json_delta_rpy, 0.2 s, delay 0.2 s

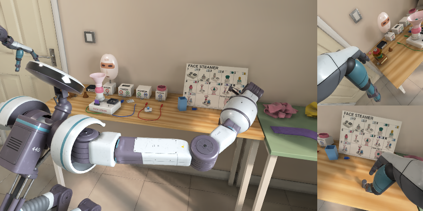R 839 -629 89, -5 38 -92, 98 18 2, 20, tips 21 30 153, 23 87 155, 8 54 93. L 447 556 275, 0 0 -100, -100 0 0, 119, tips 21 14 152, 30 -130 154, 6 -130 154. Base. Camera -417 -834 722, 79 41 -44, 47 -88 3

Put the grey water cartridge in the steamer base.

{"right": {"position": {"x": 0.0, "y": 0.7, "z": -0.3}}}
